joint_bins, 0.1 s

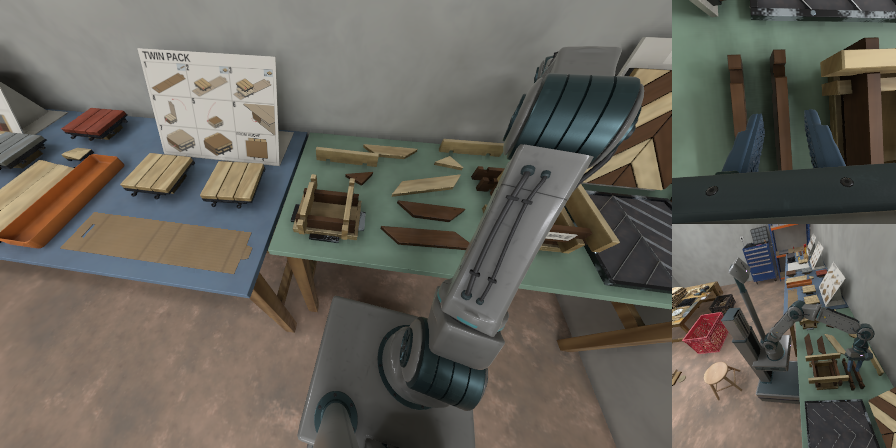R joints 5 34 -18 73 -15 75 -116, 593 -245 903, -14 -38 -91, -97 -13 20, 36. Torso joints 321. Base. Camera -7 167 1320, 54 14 -83, 25 -97 0

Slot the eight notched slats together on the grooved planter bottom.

129 130 128 128 128 127 129 82 128 128 128 128
